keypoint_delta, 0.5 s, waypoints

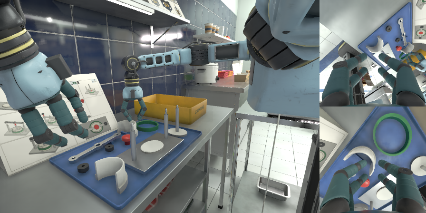R -114 223 686, 1 100 0, 99 -1 16, 24, tips 19 -20 131, 19 20 131, -19 20 131, -19 -19 131. L -160 110 281, 17 88 44, -33 -37 87, 24, tips 19 20 131, 19 -20 131, -19 -20 131, -19 20 131. Base. Camera 310, -1 25 97, 100 2 0

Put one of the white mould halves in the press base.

R500500500t500500500i500500500m500500500r500500500 L524494650510525455507508439t500500500i500500500m500500500r500500500 B500500500
